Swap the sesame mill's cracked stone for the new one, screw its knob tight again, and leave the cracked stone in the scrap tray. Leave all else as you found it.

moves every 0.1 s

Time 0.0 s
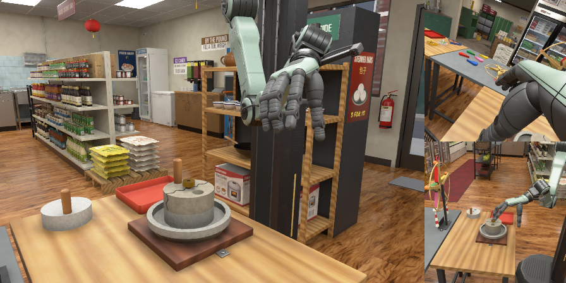C512 R545523388502592460432472432116t519487648i527625649m505626650r484626645e540527503

hold
R493502503501500500500t500503501i500496501m500496500r500496500
R483504508503500500500t500507501i500493501m500493500r500493500
R473507514506500500500t500510501i500491500m500490500r500490500
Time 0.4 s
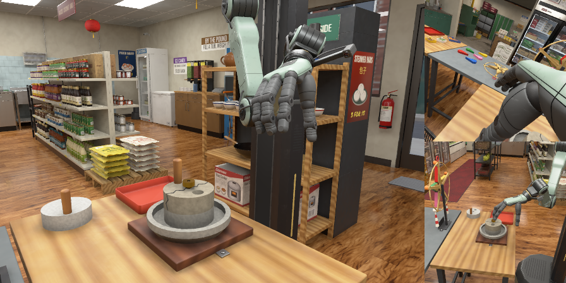C512 R540524391502593463432474431108t520493649i527619650m505620650r484620645e539528504

R464510519508501500500t500511500i500491500m500490500r500490500
R459511521508501500500t500510500i500491500m500489500r500490500
R458511521509501500500t500510500i500490500m500489500r500490500
R457512521509501501500t500510500i500489500m500489500r500489500
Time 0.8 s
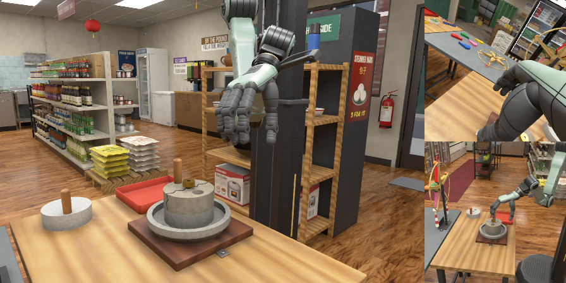C512 R522529400502597476431483429081t520506649i527606650m505606650r484607645e532530507

R457511521509501501500t500511500i500489500m500490500r500489500
R457512522509500501500t500510500i500490500m500490500r500489500
R457512522509500501500t500510500i500490500m500489500r500490500
R458511522509501500500t500509500i500489500m500489500r500490500
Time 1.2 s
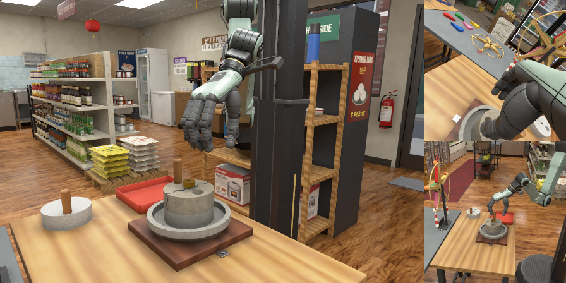C512 R503534410501599489431492428055t520519649i527592650m505592650r484593645e525531510

R459511520509501500500t500509500i500495500m500495500r500495500
R464510518508501501500t500502500i500495500m500495500r500495500
R471508514506501501500t500503500
R482505509504501501500t500504499i500496499
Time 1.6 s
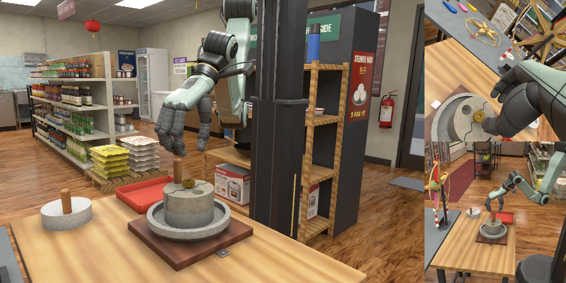C512 R488539418501600499431500428043t520524649i527586650m505586650r484587645e520532511

R493502504t501518497i500489498m500495499
R499500501t500501500i500501500m499500500
Ri500504501m500501500
hold
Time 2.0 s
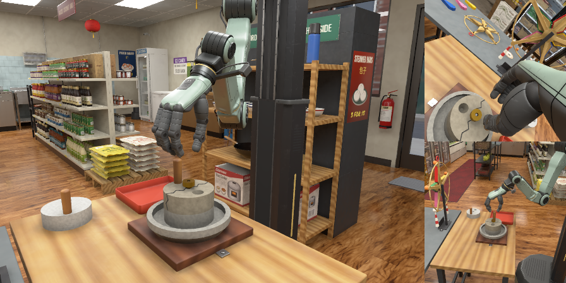C512 R487539418500600500430500428038t520528648i527585650m505585650r484587645e520532512

R500506500
R499516500
R500522500
R500524500
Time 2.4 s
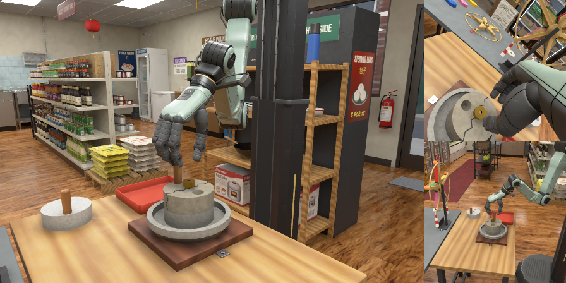C512 R487546418500600500430500428040t519527649i527586650m505586650r484587645e520533514

R500524500500500500500
R500524500
R500521500
R500518501
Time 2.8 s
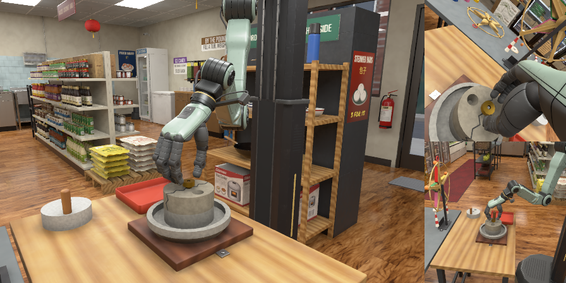C512 R487556418500600500430500428040t519527649i527586650m505586650r484587645e521534519

R500512501
R500505500
hold
hold
Rt500502500i500497500m500498500r500498500
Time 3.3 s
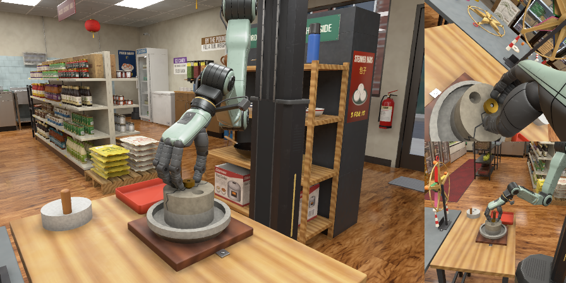C512 R487558418500600500430500428040t519527649i527586650m505586650r484586645e521534520

Rt500505500i500494500m500495500r500495500
Rt500505500i500494500r500495500
Rt500505500i500494500m500495500r500495500
Rt500504500i500494500m500495500r500495500
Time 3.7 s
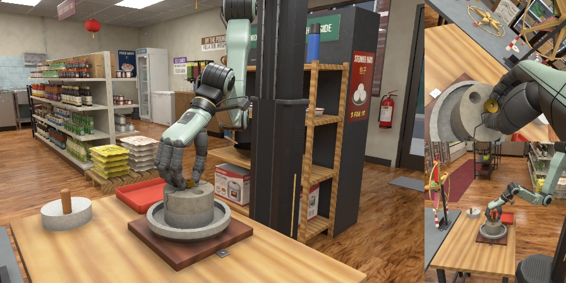C512 R487558418500600500430500428028t520533649i527579650m505579650r484580645e521534520

Rt500504500i500499500m500495500r500495500
Rt500504500m500495500r500495500
Rt500499500m500495500r500495500
Rm500495500r500495500
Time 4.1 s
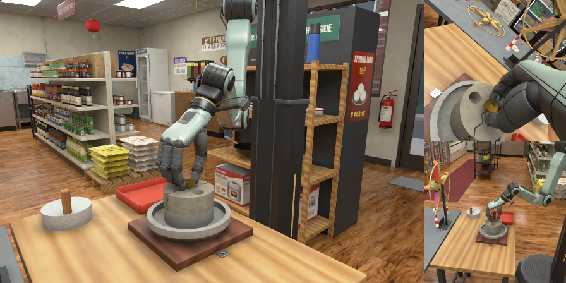C512 R487558418500600500430500428023t520534649i527579651m505573650r484574646e521534520

Rm500495500r500495500
Rm500495500r500495500
Rt500501500i500497500m500500499r500497500
Rt501518496i500489497m500496498r500499500
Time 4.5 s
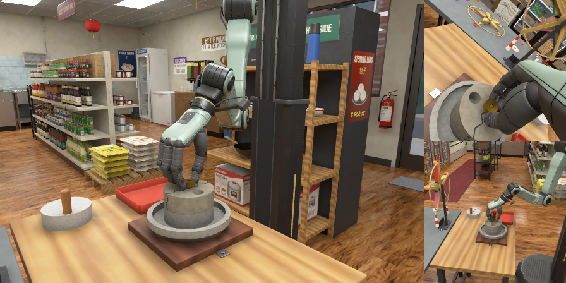C512 R487558418500600500430500428021t520534649i527578651m505570650r484569646e521534520

Rt503533489i499481494m500492496r500496498
R500500500500498500500t504535486i499479492m501491496r500495498
R499500500500492500500t505535485i499477491r501493497
R499499499500487500500t506538483i500475490m501493497
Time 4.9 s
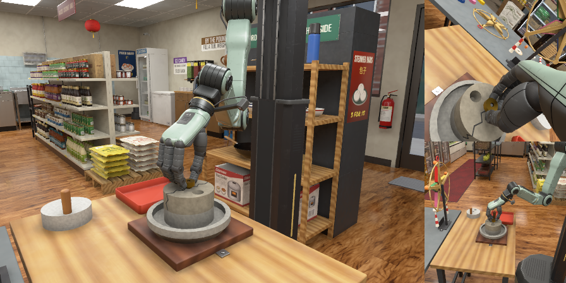C512 R487558418500600500437500423015t520538648i527578650m506566648r484567645e521535521

R499499499500485500500r501496498
R499499498500484500500t503537483i499474490m500494497r500499500
R499499497499483500500m500498498
R499499497499483500500
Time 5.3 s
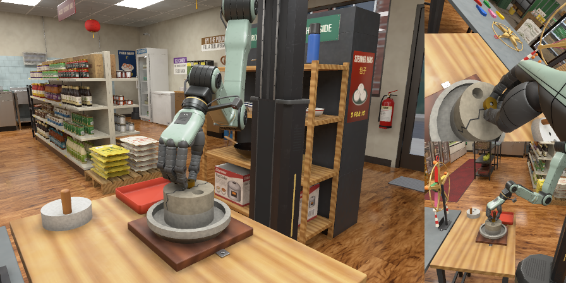C512 R487558419499600500457500410012t524539648i526579650m506562646r484565644e520535523

R499499497500483499500t500536483i500472489m500501500r500501500
R499499496500483499500
R499499496500483500500t498535484i501471489
R499499496499482500500t497536484r500499500
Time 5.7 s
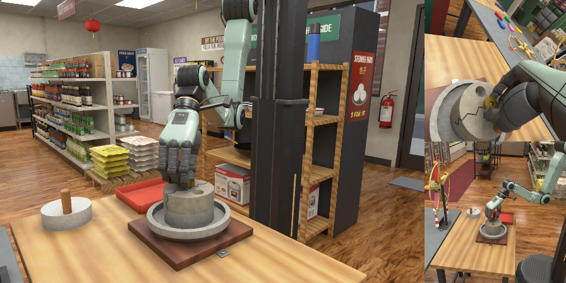C512 R486558418500600500480500402013t523539648i528579650m506563646r484566644e518535522

R500499496499482500500
R499499496500483500500
R499499497500484500500t507534485m500496499r500501500
R498499497500485500500
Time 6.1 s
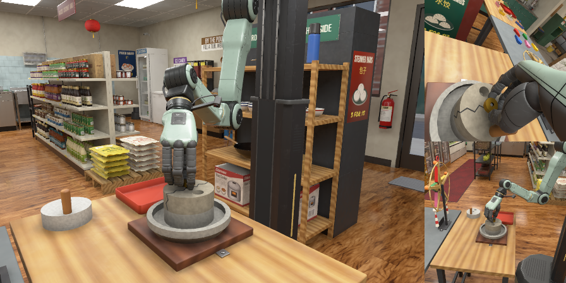C512 R486558418499600500505500400012t514541647i530578650m505565647r484565644e515534520

R498499497500491500500
Rt510534485r500499500
hold
hold
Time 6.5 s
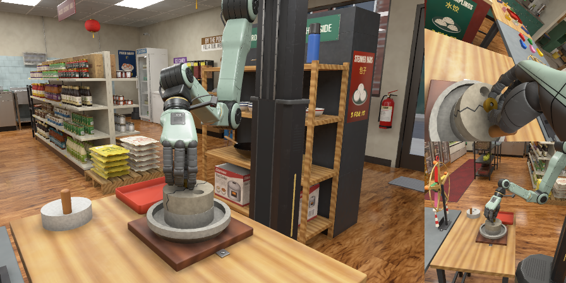C512 R486558417499600500510500401011t515541647i530578650m505564647r484565644e513533519

R500499497500503499500t507525490i497480493m500498499
R501499496500506499500t502508498i499494499m500499500
R504498495500506500500t501500500i500501500m500501500r500501500
R505498493500506500500t501500500r500502500
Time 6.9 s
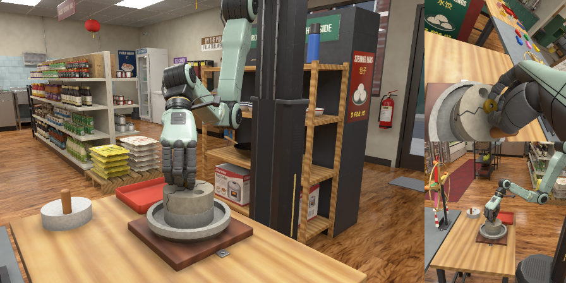C512 R487558417500600500503500400016t513536648i530577650m505564647r484565644e514533519

R499499489500504500500i500502500m500502500r500502500
R492499486t503504499i500502500m500502500r500502500
R491499482t503505498i500504500m500504500r500504500
R494499477t503504498i499507500m500510501r500510501
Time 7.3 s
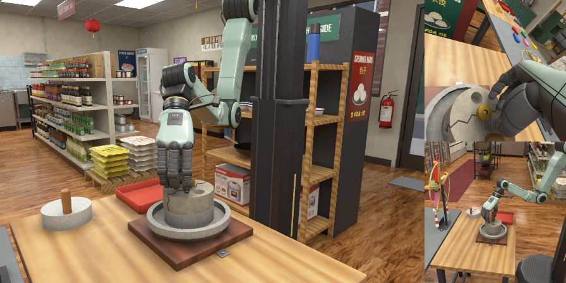C512 R485558411499600500500500400031t513525649i530581650m505568647r484569644e513532515

R500500475t505504499i498509500m500516502r500514501
R508500478t509499500i498510500m500517502r500515501
R515500487t508492501i499510500m500515501r499515501
R518499495t506486501i499511500m500513501r499514500
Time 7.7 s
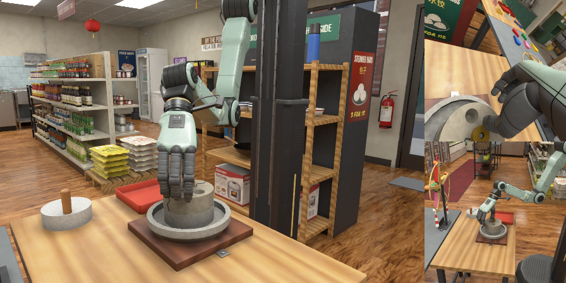C512 R488558403500600500501500400046t521527648i528594650m505589650r484588646e512530509

R515499504t504484500i499509500m500510500r500511500
R511500510t502484500i499504500
R504502515t500485500r500503500
R498501517t497487500i500498500
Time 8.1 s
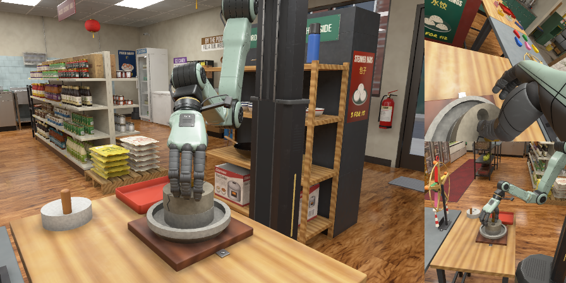C512 R492558407500600500500500400067t526513648i527600650m505596650r484597645e515531512

R491500515t495491500
R486500510t495498500i500497500
R484500501t497506501
R485500494t498508501
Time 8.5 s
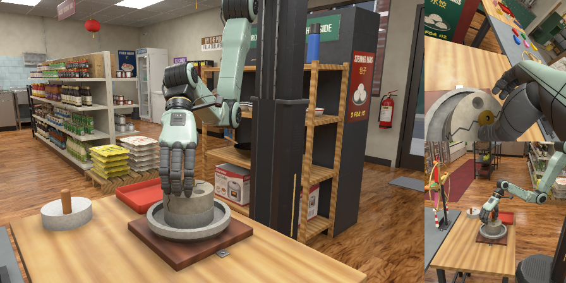C512 R486557410500600500500500400071t520507649i527597650m505596650r484597645e513532514

R489500488t499508500
R495500484t499510500
R502500483t501512500
R510500485t503513500
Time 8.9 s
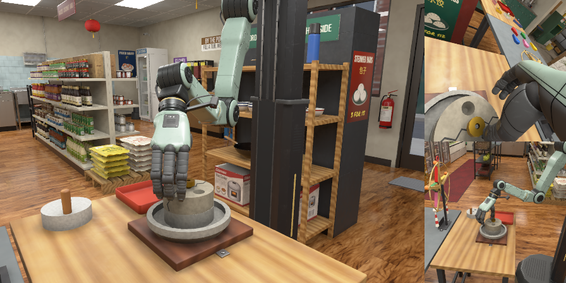C512 R484558405500600500501500400065t514513648i527597650m505596650r484597645e511530509

R516499490t506511500
R519500498t508507500
R518501506t509501501
R514501513t507496501
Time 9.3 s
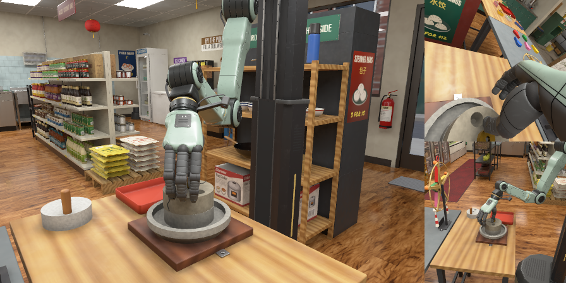C512 R491557404500600500501500400052t521526648i527597650m505597650r484597645e513530509

R506501516t505493501
R499501517t502490501
R491501515t498489501
R486501510t495489500
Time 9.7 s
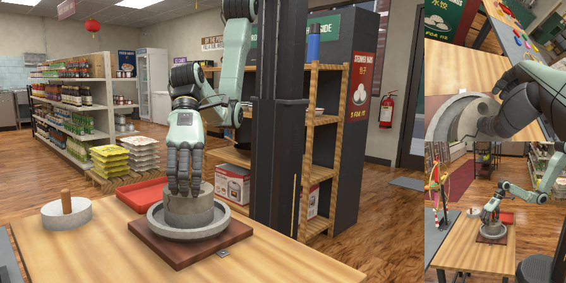C512 R490557410500600500500500400061t528517649i527597650m505596650r484597645e515532514

R483501503t492491500
R482501495t490496499
R487500488t490501500
R494500483t493506500
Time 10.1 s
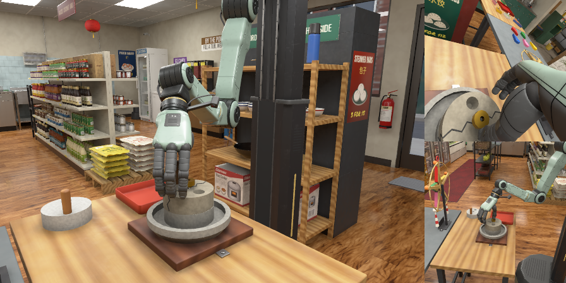C512 R484558408500600500500500400073t518505648i527597650m505597650r484597645e512531512

R502499483t496509500
R509499485t500511500
R515499491t504511500
R519500498t508509500
